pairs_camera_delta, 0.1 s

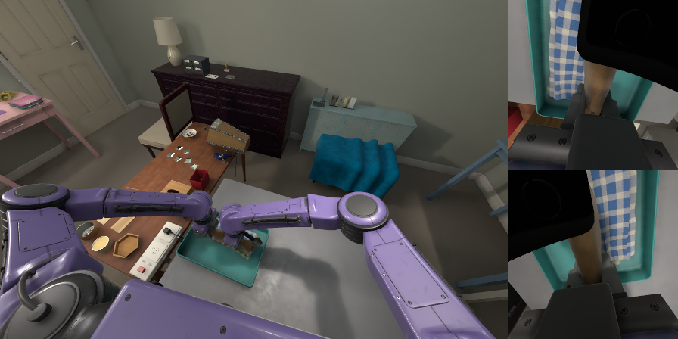R -63 287 673, 1 66 75, 37 -69 61, 26. L -181 253 701, 0 67 74, -35 70 -62, 24. Base. Camera 795, 0 -66 -75

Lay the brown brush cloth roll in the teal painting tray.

R: position x=-3 y=+12 z=+6 rotation rx=-0.1 ry=-0.2 rz=+0.1 grip=-7 | L: position x=+0 y=+11 z=+7 rotation rx=+0.3 ry=+0.4 rz=+0.5 grip=-7 | base forward=+0 left=+0 turn_left=+0.0
